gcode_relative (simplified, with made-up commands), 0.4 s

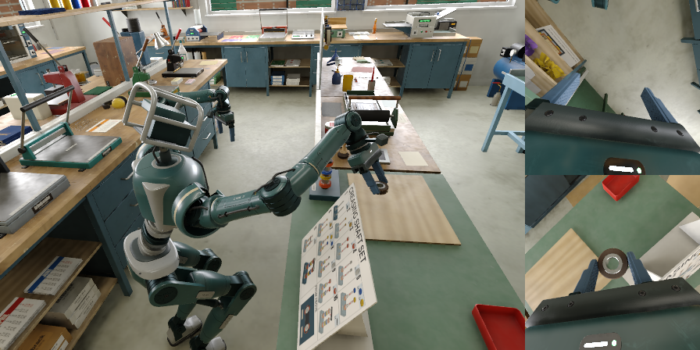R 492 -541 275, 17 -55 -82, -96 -28 -1, 51. L 413 284 161, 0 0 -100, 0 100 0, 110. Base. Camera -204 -979 807, 46 71 -54, 82 -56 -4

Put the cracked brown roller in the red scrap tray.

T1 G91 G1 X0.0 Y0.0 Z0.0 A0.0 B0.0 C0.0 S39.1
M100 (base) -70.9 -68.5 4.9
